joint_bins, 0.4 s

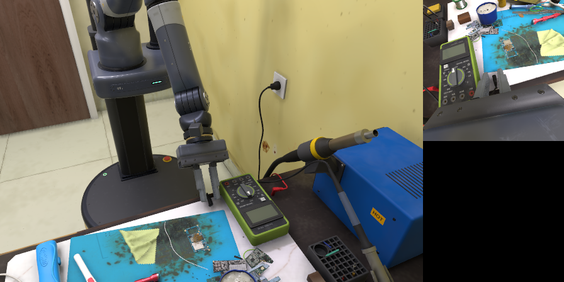R joints -14 65 87 -138 23 -30, 659 86 31, 73 -9 -68, -6 -100 6, 20. Torso joints 528. Camera 1131 -94 541, -76 30 -58, 37 93 -1

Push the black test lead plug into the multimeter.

128 133 124 127 128 129 47 128
